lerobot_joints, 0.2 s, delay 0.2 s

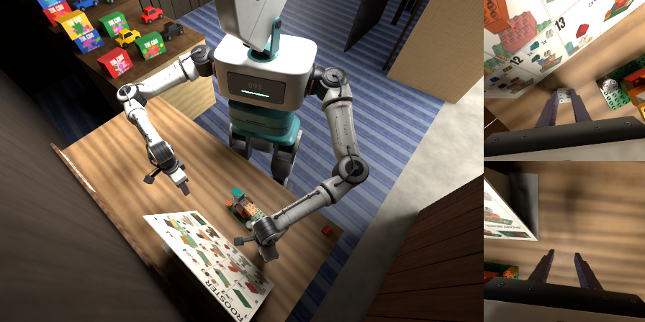R joints 73 48 -81 105 78 -89 83, 448 -220 83, 0 0 -100, -46 -89 0, 51. L joints 75 25 -90 67 80 -80 -7, 558 168 19, 0 0 -100, -77 -64 0, 30. Torso joints 385. Base. Camera 749 195 938, -50 -22 -84, -34 94 -4
{"right_j1.pos": 73.4, "right_j2.pos": 47.9, "right_j3.pos": -81.1, "right_j4.pos": 104.8, "right_j5.pos": 78.4, "right_j6.pos": -89.3, "right_j7.pos": 83.4, "right_grip.pos": 40, "left_j1.pos": 75.3, "left_j2.pos": 25.1, "left_j3.pos": -89.6, "left_j4.pos": 67.3, "left_j5.pos": 79.9, "left_j6.pos": -79.6, "left_j7.pos": -7.0, "left_grip.pos": 24, "t1.pos": 384.9, "forward.pos": 0.0, "left.pos": 0.0, "turn_left.pos": 0.0}

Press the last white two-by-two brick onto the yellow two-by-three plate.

{"right_j1.pos": 73.4, "right_j2.pos": 47.9, "right_j3.pos": -81.1, "right_j4.pos": 104.8, "right_j5.pos": 78.4, "right_j6.pos": -89.3, "right_j7.pos": 83.4, "right_grip.pos": 40, "left_j1.pos": 78.4, "left_j2.pos": 26.9, "left_j3.pos": -88.3, "left_j4.pos": 72.5, "left_j5.pos": 81.2, "left_j6.pos": -83.5, "left_j7.pos": -12.3, "left_grip.pos": 0, "t1.pos": 385.0, "forward.pos": 0.0, "left.pos": 0.0, "turn_left.pos": 0.0}
